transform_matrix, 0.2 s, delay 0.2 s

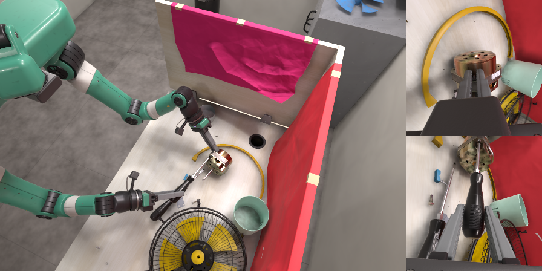R 446 34 826, 69 59 -41, 61 -17 78, 32. L 502 247 832, 62 -24 -74, 72 -21 67, 7. Base. Camera 641 -186 1714, -20 46 -86, 92 39 0
right matrix: -0.389 0.608 0.693 0.446 0.786 -0.173 0.593 0.034 0.480 0.775 -0.410 0.826; gripper: 0.032
left matrix: 0.313 0.715 0.625 0.502 0.949 -0.206 -0.240 0.247 -0.043 0.668 -0.743 0.832; gripper: 0.007
base: 0.000 0.000 0.000

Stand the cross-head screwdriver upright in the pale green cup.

right matrix: -0.527 0.309 0.792 0.447 0.814 -0.086 0.575 0.041 0.246 0.947 -0.206 0.826; gripper: 0.000
left matrix: 0.346 0.531 0.774 0.498 0.937 -0.158 -0.311 0.240 -0.043 0.833 -0.552 0.830; gripper: 0.000
